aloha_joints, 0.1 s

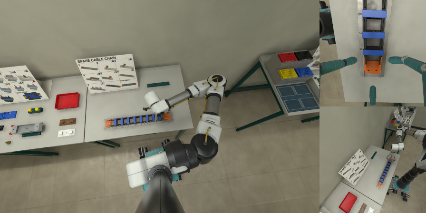R joints 76 42 -96 142 74 -99 139, 342 -127 96, -2 -19 -98, 80 -60 10, 80, tips 0 -46 199, 40 24 199, -39 23 199. Torso joints 445. Base. Camera 34 -23 1094, 35 -10 -93, -28 -96 0
[1.328, 0.731, -1.684, 2.480, 1.296, -1.734, 2.419, 0.45, 0.000, -0.046, 0.199, 0.040, 0.024, 0.199, -0.039, 0.023, 0.199, 0.445, 0.000, 0.000, 0.000]

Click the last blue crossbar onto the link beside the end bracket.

[1.391, 0.733, -1.616, 2.507, 1.419, -1.769, 2.435, 0.46, 0.000, -0.047, 0.199, 0.041, 0.024, 0.199, -0.039, 0.022, 0.199, 0.445, 0.000, 0.000, 0.000]
